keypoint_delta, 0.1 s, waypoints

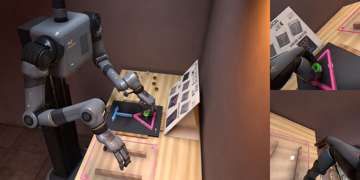R -70 836 677, 1 100 1, 80 0 -60, 96, tips 17 -13 122, 29 106 123, 6 107 125, -18 107 121. L 79 949 1078, -1 100 0, -93 -1 36, 27, tips 16 -23 123, 25 -67 125, 6 -67 124, -13 -42 57. Base. Camera 1006, 1 59 81, 100 -1 0

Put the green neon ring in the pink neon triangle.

R500500500500500500500500500t500500500i500500500m500500500r500500500 L499508499513499494487499504t502480494i499511497m500508497r500501500 B500500500
